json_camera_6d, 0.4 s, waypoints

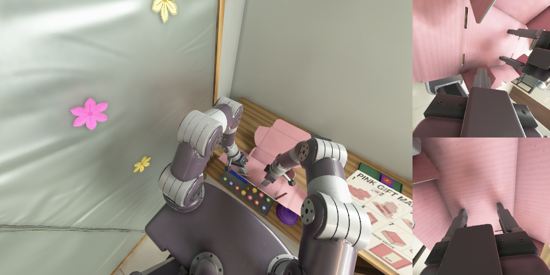R 348 232 875, 0 56 83, 62 -65 44, 69. L 215 189 865, 51 73 46, 61 7 -79, 0. Base. Head 39 56. Camera 1632, 0 -55 -83
{"right": {"position": [0.348, 0.232, 0.875], "rotation": [-0.784, -0.516, 0.345, 0.621, -0.652, 0.436], "gripper": 0.069}, "left": {"position": [0.215, 0.189, 0.865], "rotation": [0.607, -0.681, 0.410, 0.610, 0.069, -0.790], "gripper": 0.000}, "base": [0.000, 0.000, 0.000], "head": [0.680, 0.982]}

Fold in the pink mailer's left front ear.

{"right": {"position": [0.348, 0.237, 0.880], "rotation": [-0.777, -0.522, 0.352, 0.630, -0.642, 0.437], "gripper": 0.070}, "left": {"position": [0.212, 0.186, 0.865], "rotation": [0.603, -0.694, 0.394, 0.606, 0.076, -0.792], "gripper": 0.000}, "base": [0.000, 0.000, 0.000], "head": [0.680, 0.982]}
